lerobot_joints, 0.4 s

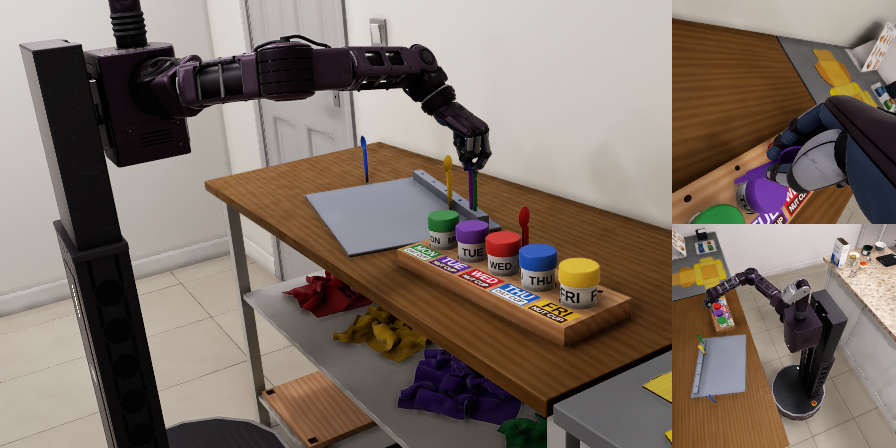R joints 116 72 -123 87 -118 74 -98, 501 -496 188, 0 1 -100, 48 -88 -1, 3, tips 12 32 105, 20 46 105, 6 48 105, -8 34 52, -18 33 48. Torso joints 702. Base. Camera -276 -1503 549, 42 84 -34, 88 -47 -9
{"j1.pos": 115.7, "j2.pos": 71.6, "j3.pos": -123.1, "j4.pos": 87.4, "j5.pos": -118.0, "j6.pos": 73.9, "j7.pos": -98.1, "grip.pos": 3, "thumb_x.pos": 12.0, "thumb_y.pos": 32.2, "thumb_z.pos": 104.6, "index_x.pos": 19.8, "index_y.pos": 46.4, "index_z.pos": 105.2, "middle_x.pos": 5.7, "middle_y.pos": 48.3, "middle_z.pos": 105.2, "ring_x.pos": -8.2, "ring_y.pos": 34.4, "ring_z.pos": 52.0, "little_x.pos": -17.8, "little_y.pos": 33.1, "little_z.pos": 47.6, "t1.pos": 701.9, "forward.pos": 0.0, "left.pos": 0.0, "turn_left.pos": 0.0}

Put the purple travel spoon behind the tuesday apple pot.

{"j1.pos": 105.6, "j2.pos": 68.2, "j3.pos": -124.0, "j4.pos": 75.2, "j5.pos": -117.6, "j6.pos": 62.6, "j7.pos": -97.6, "grip.pos": 0, "thumb_x.pos": 12.6, "thumb_y.pos": 35.7, "thumb_z.pos": 103.6, "index_x.pos": 19.6, "index_y.pos": 43.4, "index_z.pos": 104.7, "middle_x.pos": 5.6, "middle_y.pos": 47.5, "middle_z.pos": 105.0, "ring_x.pos": -8.2, "ring_y.pos": 34.5, "ring_z.pos": 51.8, "little_x.pos": -17.6, "little_y.pos": 33.1, "little_z.pos": 48.2, "t1.pos": 702.0, "forward.pos": 0.0, "left.pos": -0.2, "turn_left.pos": 0.0}
